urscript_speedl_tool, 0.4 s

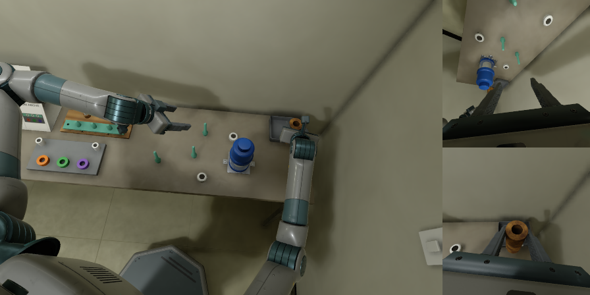R 355 885 540, 20 65 74, 97 0 -26, 54. L -103 773 492, 49 76 41, -60 -4 80, 80. Base. Camera 1076, 5 90 44, 100 -6 0

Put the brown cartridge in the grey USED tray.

speedl(in_tool([0.056, 0.001, 0.163, 0.00, 0.00, 0.00]), a=5) # right
rq_move(167) # right
speedl(in_tool([0.000, 0.001, 0.001, 0.00, 0.00, 0.00]), a=5) # left
rq_move(96) # left
set_base([0.000, 0.000, 0.000])
